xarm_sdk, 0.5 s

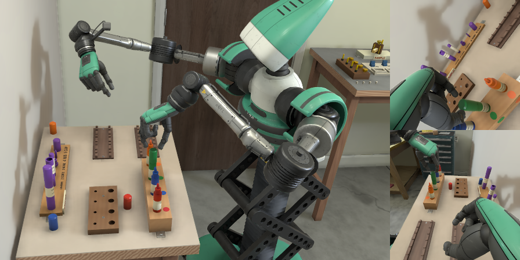R 530 -270 186, -48 31 -82, 53 85 0, 21, tips 15 22 124, 15 72 126, 7 43 74, -10 40 66, -22 39 60. L 511 53 162, 12 18 -98, -84 54 0, 15, tips 14 -26 124, 16 -67 125, 7 -43 68, -10 -42 59, -22 -40 53. Base. Camera 956 1001 843, -45 -73 -51, -88 47 9
right.set_servo_cartesian([529.8, -269.8, 185.9, 179.8, -34.9, 147.9])
right.set_gripper_position(184)
right.move_thumb(15.0, 22.0, 124.2)
right.move_index(15.1, 72.0, 125.7)
right.move_middle(6.7, 43.4, 73.9)
right.move_ring(-10.2, 40.1, 66.0)
right.move_little(-21.5, 39.2, 59.7)
left.set_servo_cartesian([511.0, 53.3, 161.6, -179.9, 12.4, -122.4])
left.set_gripper_position(129)
left.move_thumb(14.3, -25.6, 123.9)
left.move_index(15.5, -67.4, 125.0)
left.move_middle(6.5, -43.0, 67.7)
left.move_ring(-10.4, -41.6, 59.2)
left.move_little(-21.8, -40.2, 53.4)
base.move(0.0, 0.0, 0.0)

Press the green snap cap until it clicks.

right.set_servo_cartesian([529.8, -270.0, 186.0, 179.8, -34.9, 148.0])
right.set_gripper_position(183)
right.move_thumb(15.3, 22.3, 124.2)
right.move_index(15.5, 72.5, 124.9)
right.move_middle(6.7, 43.5, 74.1)
right.move_ring(-10.3, 40.1, 65.2)
right.move_little(-21.2, 39.2, 59.8)
left.set_servo_cartesian([511.2, 53.6, 162.3, -180.3, 12.1, -122.2])
left.set_gripper_position(92)
left.move_thumb(15.3, -28.9, 123.9)
left.move_index(15.1, -64.6, 125.1)
left.move_middle(6.5, -43.6, 74.2)
left.move_ring(-10.2, -40.2, 66.5)
left.move_little(-21.6, -38.6, 59.2)
base.move(-0.1, -0.1, 0.0)
